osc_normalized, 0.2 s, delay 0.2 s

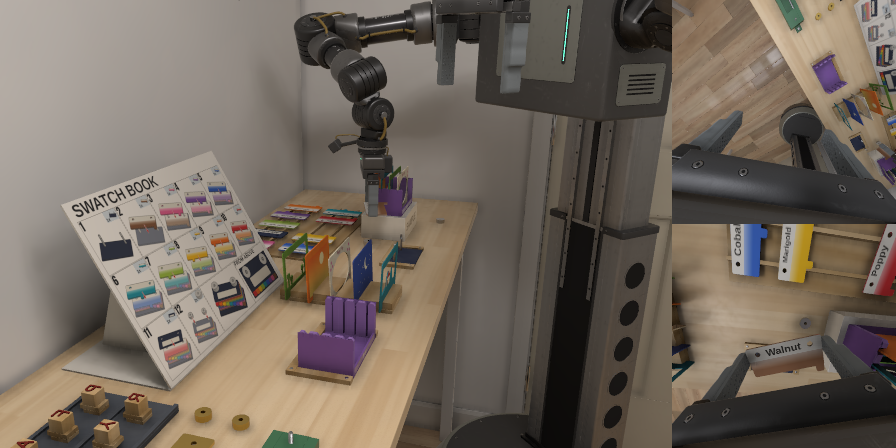R 361 -235 114, 0 0 -100, -42 -91 0, 100. L 551 350 440, 0 0 -100, 0 -100 0, 110. Base. Camera 1027 947 494, -42 -86 -30, -90 44 0

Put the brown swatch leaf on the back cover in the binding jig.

[-0.087, 0.153, -0.051, -0.001, 0.000, -0.175, -0.76, 0.000, 0.000, 0.000, 0.000, 0.000, 0.000, -1.00, 0.000, 0.000, 0.000]
